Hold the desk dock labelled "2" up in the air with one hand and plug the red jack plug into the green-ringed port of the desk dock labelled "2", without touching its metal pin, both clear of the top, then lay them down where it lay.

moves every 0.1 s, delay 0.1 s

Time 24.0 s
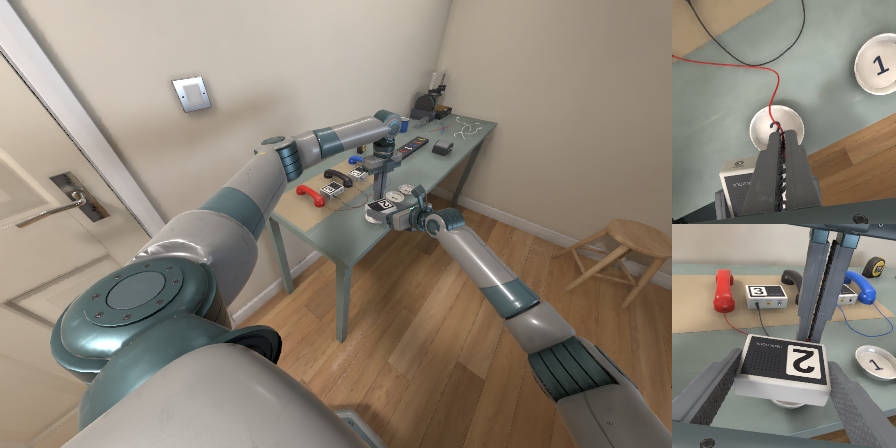C542 R538623406459545579589501546089e593603272 L539624419503600495589500546005e463563378

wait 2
L502499495
L500498497499500500500
L499498500
L498498502501499501500
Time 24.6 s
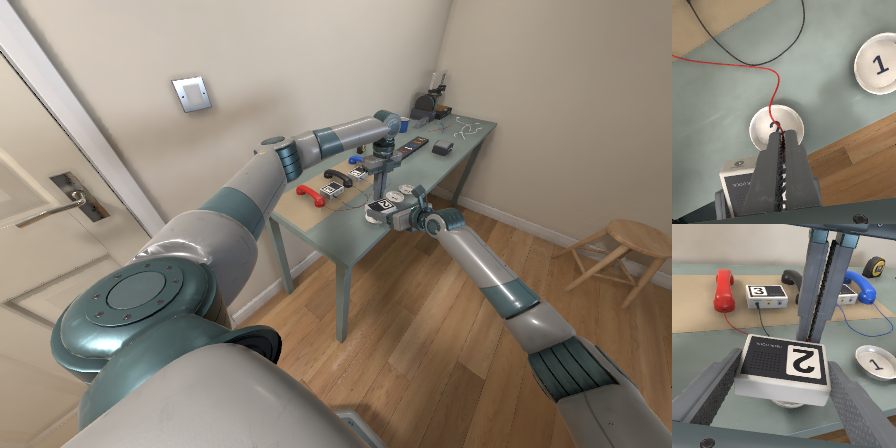C542 R538623406459545579589501546089e593603272 L539624419503600495589499546005e463563378

L497498503
L497499503502499501500
hold
hold
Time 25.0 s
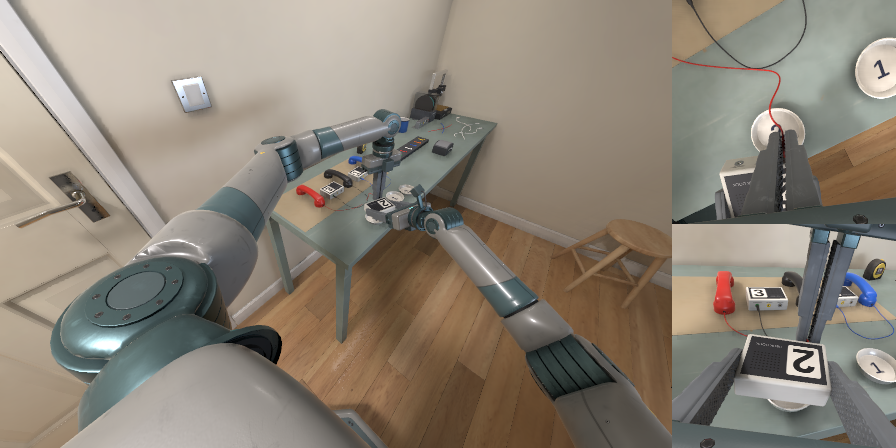C542 R538623407458544579589500546089e593603272 L538624420502600496589500546005e464563378

L499499501
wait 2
L500499499500500500514
L500497498
L500488498e503493500
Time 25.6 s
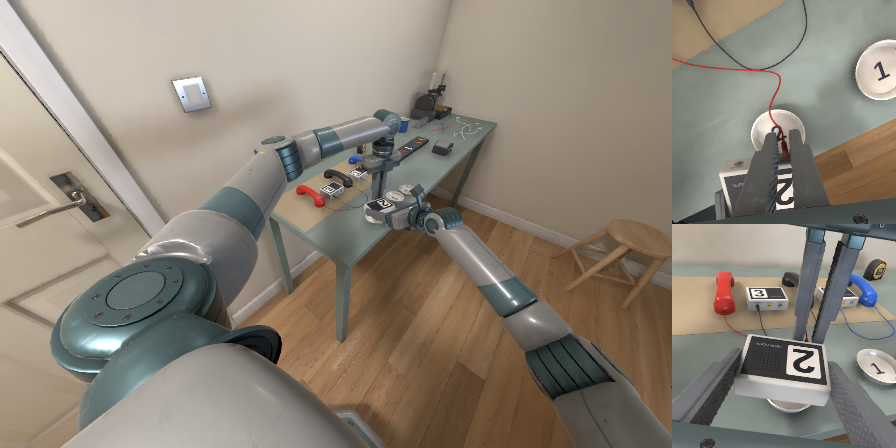C542 R538623407458544579588500547089e592603273 L538624420502600496589500546019e464563378

L499477498e503487501
L495465494501503500500
R499498497 L490461487501506500540
R495498492501496500500e498504499 L482470473501512500540
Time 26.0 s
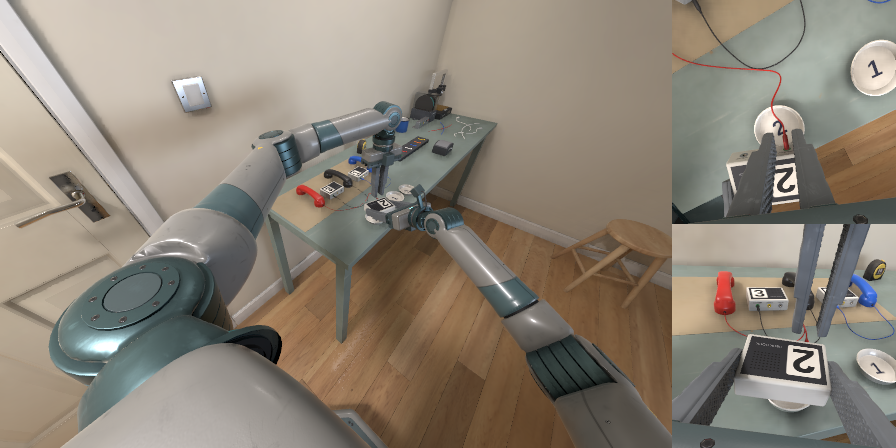C542 R538623406458544579588500547089e593603272 L537617419502600496589500545033e463559379

R489498486501491500500e496508497 L477482460501517500533
R482499478500485500500e498507497 L472494451501521501500
R475499472500480500500e500503498 L471499447501522501500
R472498468501477500500 L470500445500523501500
